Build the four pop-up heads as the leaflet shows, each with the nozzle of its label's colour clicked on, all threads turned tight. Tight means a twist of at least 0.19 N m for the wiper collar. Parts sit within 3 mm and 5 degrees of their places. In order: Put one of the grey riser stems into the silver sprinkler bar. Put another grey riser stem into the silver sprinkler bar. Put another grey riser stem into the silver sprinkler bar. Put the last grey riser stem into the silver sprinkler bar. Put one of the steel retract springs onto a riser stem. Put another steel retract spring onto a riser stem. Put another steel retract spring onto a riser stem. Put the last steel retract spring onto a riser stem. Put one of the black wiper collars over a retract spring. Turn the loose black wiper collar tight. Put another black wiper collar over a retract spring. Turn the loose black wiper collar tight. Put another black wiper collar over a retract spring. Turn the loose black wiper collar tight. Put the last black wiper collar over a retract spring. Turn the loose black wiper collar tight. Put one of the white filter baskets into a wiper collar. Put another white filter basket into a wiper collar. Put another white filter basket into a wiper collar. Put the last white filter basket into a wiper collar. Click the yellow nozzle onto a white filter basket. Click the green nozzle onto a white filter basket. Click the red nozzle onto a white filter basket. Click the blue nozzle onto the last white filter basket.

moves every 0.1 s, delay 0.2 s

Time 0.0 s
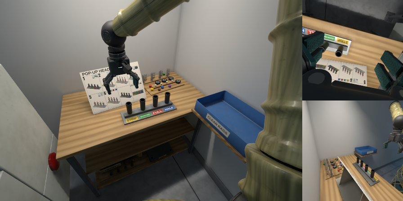C539 R466587377500600500408500462112e561475330

hold
R500497500
R500490500e500491500
R500482500e500482500
R499479499e499478500
R499482499e499480501
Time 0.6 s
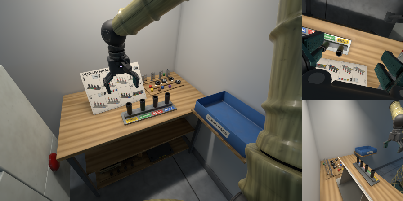C539 R466586377500600500408500462112e562476329

R500488500e500487501
hold
R500500500
hold
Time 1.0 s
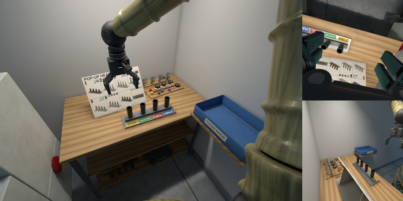C539 R466587377500600500408500462112e561475330

hold
hold
B501500493
B503500481
R501500500 B504500467
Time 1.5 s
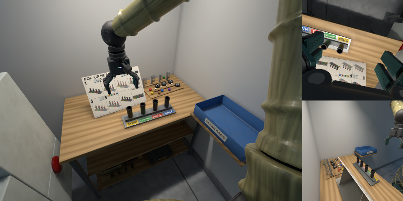C539 R466587377500600500408500462112e561475330

R502500500 B506500454
R502499500 B508500442
R501499500 B509499434
R501500500 B509499429
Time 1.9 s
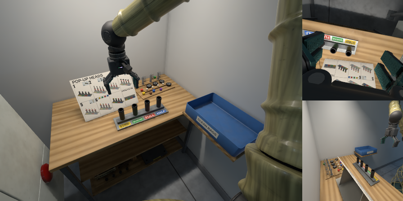C539 R466587377500600500408500462112e562475330

B509499428
B509499429
B509499432
B508499439
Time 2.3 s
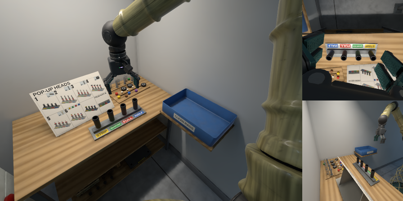C539 R466587378500600500408500462112e562475330

B507500450
B505500462
R498500499 B503500475
R498500499 B502500489
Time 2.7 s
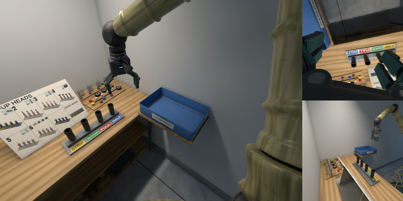C539 R466587378500600500408500462112e563475329

R497499499 B507500498
B518500501
B531500501
R499503504 B542500501
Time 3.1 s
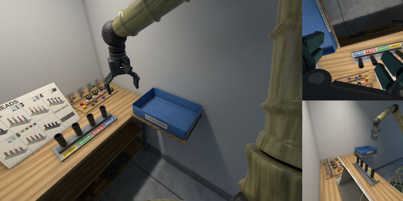C539 R466587378500600500408500462112e561475330

B551500501
B558500501
B561500501
B561500500
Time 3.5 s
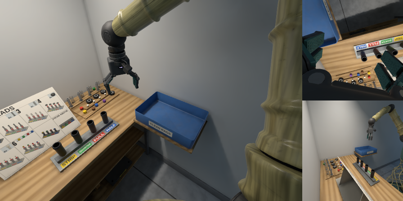C539 R465587377500600500408500462112e561475330

B559500500
B553500500
B544500500
B534500500
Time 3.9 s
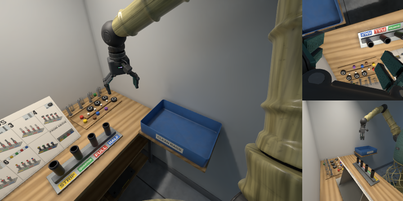C539 R466587377500600500408500462112e561475329

B522500501
B509500502
B503500509
B503500522
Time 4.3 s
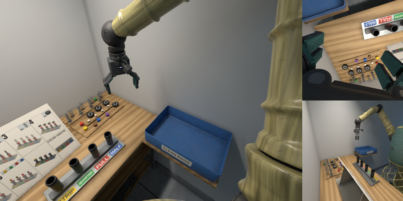C539 R466587377500600500408500462112e562475329

R498500500 B505500538
R496502502 B507500551
B508501561
B509501568
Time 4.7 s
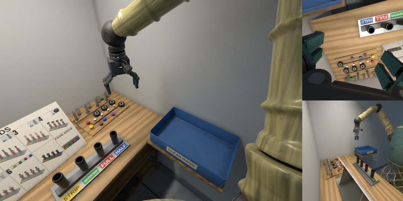C539 R465587378500600500408500462112e559475332

R499499498 B510501571
B510501570
B510501565
B509501557
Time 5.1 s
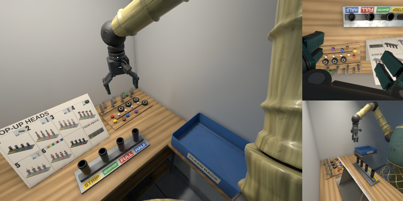C539 R465587377500600500408500462112e561475330

B507501546
B505500532
R502500500 B503500516
R503499500
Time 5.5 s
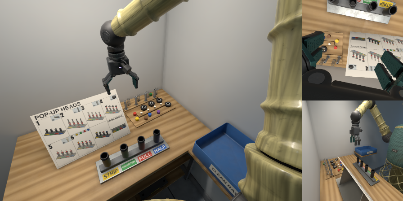C539 R465587377500600500408500462112e561475329

hold
hold
hold
R501501501
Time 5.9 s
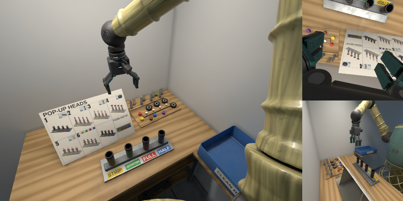C539 R465587377500600500408500462112e561475329

R510503506
R520506512500501500500
R534511522500503500500e523508506
R545515529500504500500e530512508
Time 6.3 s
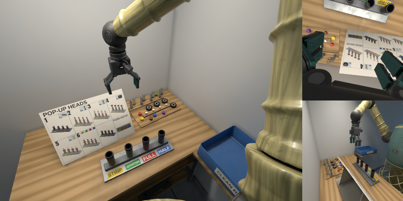C539 R467587379500600500408500462112e563475330

R552517533500504500500e534514508
R554517535500505500500e533514507
R554517535500505499500e531515507
R554518534501505499500e530516506
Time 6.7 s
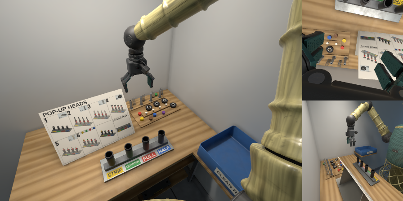C539 R485593390500600500406499466112e575480333

R551518533501504499500e527516505
R547515530500504499500e523515505
R535511522e517511504
R521507514501501499500
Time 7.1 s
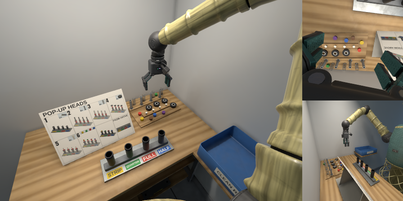C539 R508601405499600500404499473112e588487336

R509503506
R502500501
hold
hold
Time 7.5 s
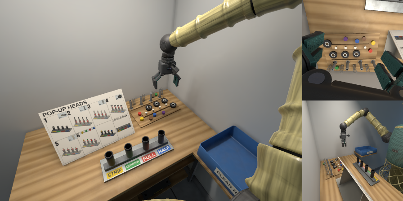C539 R519605412500600500403500475112e594491337

hold
hold
R498499499
hold
hold
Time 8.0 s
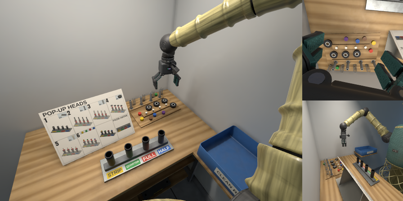C539 R519604412500600500403500475112e593491337

hold
R490504504500500500460
R478510510500500500460
R464517517500500500460
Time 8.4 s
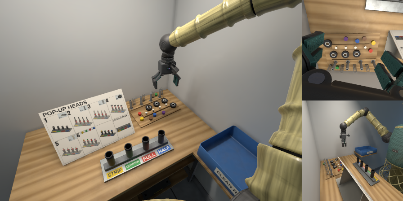C539 R519604412500600500403500475112e593491337

R453523522500500500460e458514531
R447526525500500500460e452519534
R445527527e449522532
R444527527e448525529
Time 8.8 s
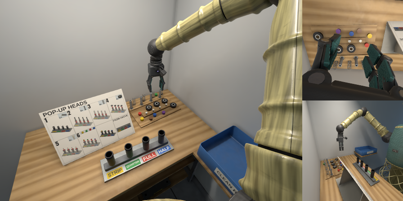C539 R505611419501600500403500475060e579494347

R443527526501499501500e448528527
R444527526e448530525
R446529526e449533523
R455535522e456535520
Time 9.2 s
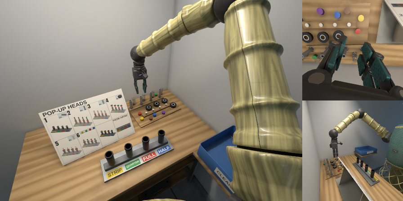C539 R481623430501600499403500475036e556505360

R466540516e465534517
R481535509e479526512
R493524503e491515507
R499512500
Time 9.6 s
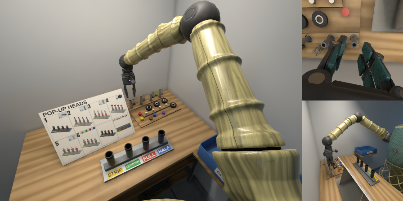C539 R460640440501600499403500474036e537520369

R500503500501499500500
hold
hold
R500504500
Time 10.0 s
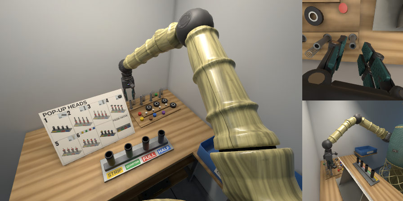C539 R459645441500600500403500474036e534525371

R500510501
R500517501
R499519500
R500513499
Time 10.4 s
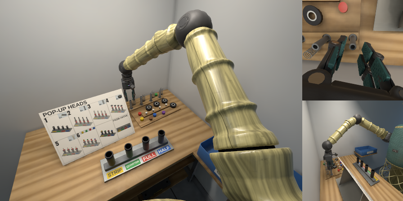C539 R459648441500600500404500474036e533526372

R500505499500500500471
hold
R500500500
hold
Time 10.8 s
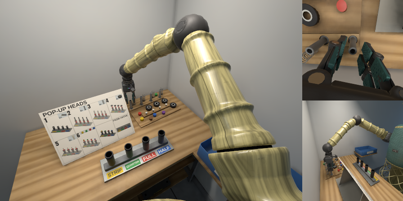C539 R459653441500600500404500474030e532529373

R500498500
R500488500
R500474500e507487495
R499456499e511478491
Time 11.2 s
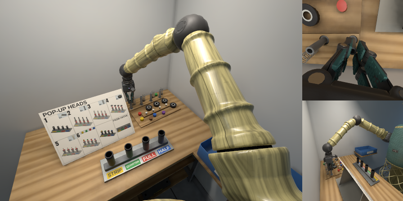C539 R459652441500600499404500474013e532529372

R499442499500498500500e512472487
R499434498500497500500e512469484
R498432497500497500500e511470484
R497431494500497500500e509471484
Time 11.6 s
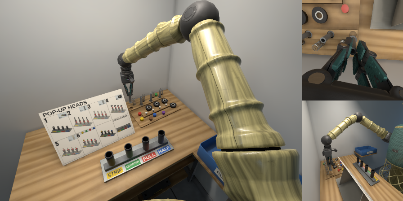C539 R459632441500600500404500472013e536520369

R496431492499496500500e507472482
R494433487499496500500e506472481
R491435481500496500500e504472480
R487440472500496499500e503471478
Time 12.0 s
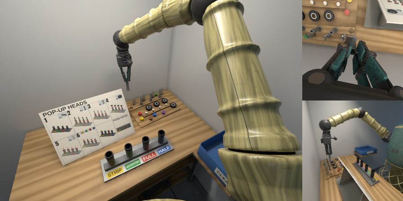C539 R458602438500600500406500467013e541507361

R483447464500496499500e501472477
R478462453500495500500
R475479443499495500500
R475491437499495500500
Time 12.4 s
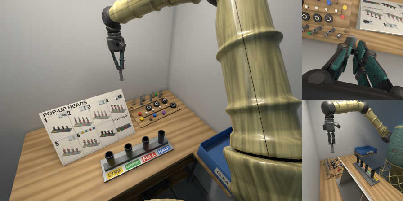C539 R453580427500600501408500462013e542494351

R478497435499496500500e500480478
R482499433499496500500e503481478
R488500432499495500500e504481477
R493500431499495501500e507480475
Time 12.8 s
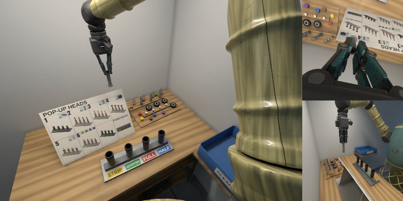C539 R443574397500600501411501455013e542483341

R497500430499495500500e509481475
R502502430499495500500e511482475
R506507432499496500500e511484476
R507519437498496500500
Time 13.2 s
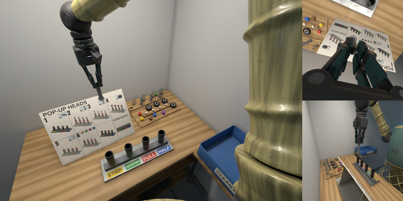C539 R440574371500600501414501449013e545474329

R507534445498496500500
R505550457499496500500e487499499
R503559469499497500500e478505507
R502561480499497500500e472509511
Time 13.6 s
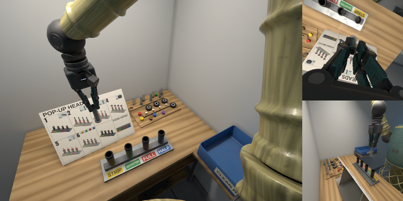C539 R443584342500600501418501443013e546468320

R502556488499497501500e471511512
R501546494500498501500e473510511
R501537497e476509509
R500526498500499500500
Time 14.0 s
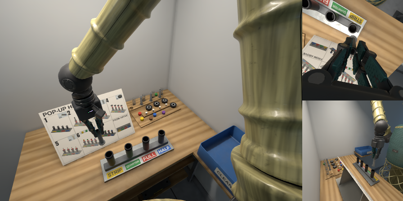C539 R445610334500600500420500440013e535471324

R500517499
hold
R500502499
hold
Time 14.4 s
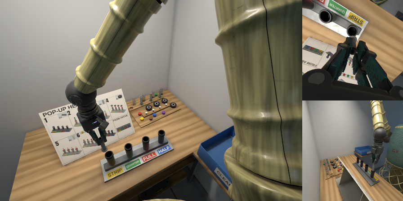C539 R445619334500600500421500439013e527475327

R500500500
hold
hold
hold
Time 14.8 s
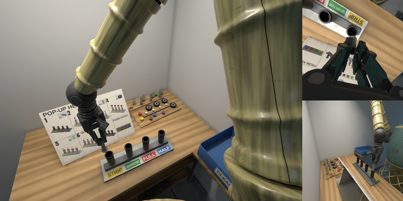C539 R445620334500600500421500439013e526475327

R501500500
hold
hold
hold
R504500497
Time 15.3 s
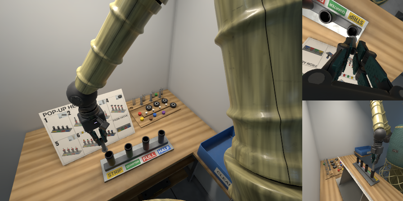C539 R445620334500600500421500439013e526475327

R508501495
R510502494
R509504494
R505506496
